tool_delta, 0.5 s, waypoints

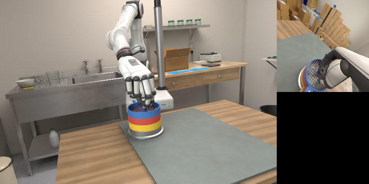R -1 241 758, 1 100 1, 51 1 -86, 28, tips 20 42 176, 33 92 178, 9 91 177, -14 58 82, -31 58 75. Base. Camera 379, -2 25 97, 100 8 0

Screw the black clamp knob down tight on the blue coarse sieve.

R502500501499499548485t502509498i500496499m500497499r500501498l500501498 B500500500
